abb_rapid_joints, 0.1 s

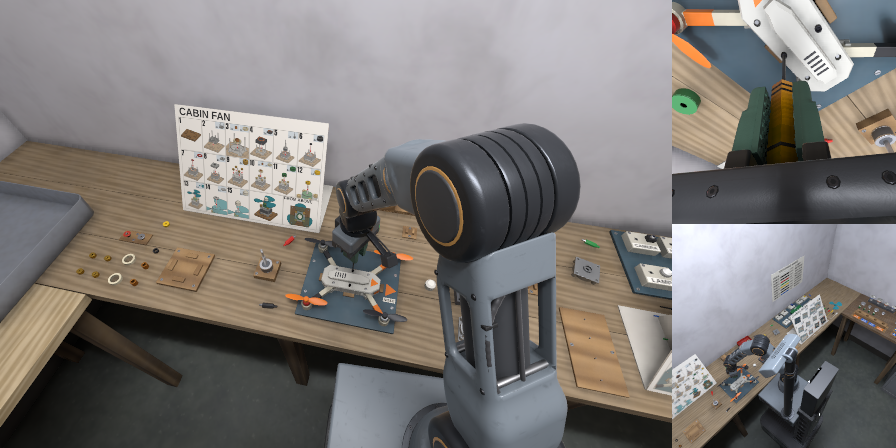R joints -28 27 115 0 38 152, 424 193 122, 0 0 -100, -83 56 0, 17. Torso joints 527. Base. Head 8 52. Camera 14 177 748, 61 9 -79, 14 -99 0
MoveAbsJ [-27.9,27.1,114.8,0.1,37.8,152.1], vmax, fine, tool0;
g_MoveTo 16.6;
Set_torso [526.8];
Set_base [0.0,0.0,0.0];
Set_head [8.1,52.0];

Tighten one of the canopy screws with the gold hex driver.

MoveAbsJ [-27.8,26.8,114.9,-0.1,38.1,166.1], vmax, fine, tool0;
g_MoveTo 0.2;
